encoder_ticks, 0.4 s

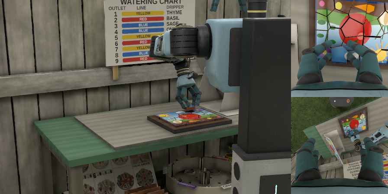R joints 147 6 -119 61 148 -104 -43, 443 -38 504, 0 0 -100, 0 100 0, 112, tips 19 -66 131, 19 66 131, -19 66 131, -19 -66 131. L joints 81 12 -100 44 -68 89 143, 525 98 76, -37 -16 -91, -40 92 1, 34, tips 19 26 131, 19 -25 131, -19 -28 131, -19 28 132. Torso joints 737. Base. Camera -1264 549 545, 96 -13 -23, -14 -99 -1
3722,2114,698,2740,3727,863,1562,112,19,-66,131,19,66,131,-19,66,131,-19,-66,131,2968,2183,906,2543,1274,3062,3677,34,19,26,131,19,-25,131,-19,-28,131,-19,28,132,737,0,0,2048

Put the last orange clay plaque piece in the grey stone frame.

3721,2115,698,2740,3727,863,1562,112,19,-66,131,19,66,131,-19,66,131,-19,-66,131,2960,2169,905,2518,1270,3051,3673,35,19,26,131,19,-26,132,-19,-15,128,-19,15,129,737,0,0,2048
